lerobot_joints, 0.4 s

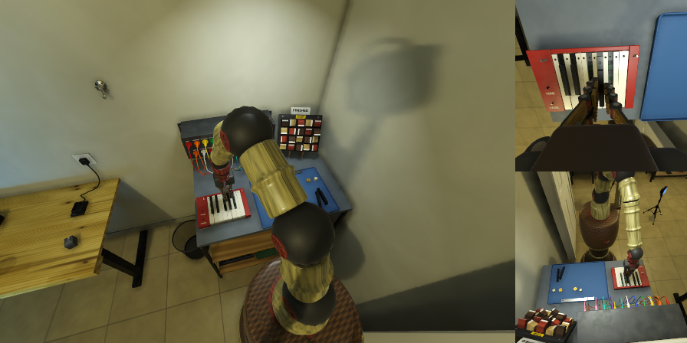R joints 3 21 34 90 -1 34 16, 590 -27 107, -1 -1 -100, -32 -95 1, 10. Torso joints 276. Base. Camera 43 149 963, 54 -36 -76, -55 -84 0
{"j1.pos": 2.7, "j2.pos": 21.4, "j3.pos": 34.4, "j4.pos": 90.0, "j5.pos": -0.8, "j6.pos": 34.3, "j7.pos": 16.5, "grip.pos": 8, "t1.pos": 275.6, "forward.pos": 0.0, "left.pos": 0.0, "turn_left.pos": 0.0}

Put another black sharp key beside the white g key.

{"j1.pos": 0.5, "j2.pos": 24.7, "j3.pos": 34.6, "j4.pos": 87.3, "j5.pos": 0.1, "j6.pos": 33.1, "j7.pos": 17.9, "grip.pos": 6, "t1.pos": 275.6, "forward.pos": 0.0, "left.pos": 0.0, "turn_left.pos": 0.0}
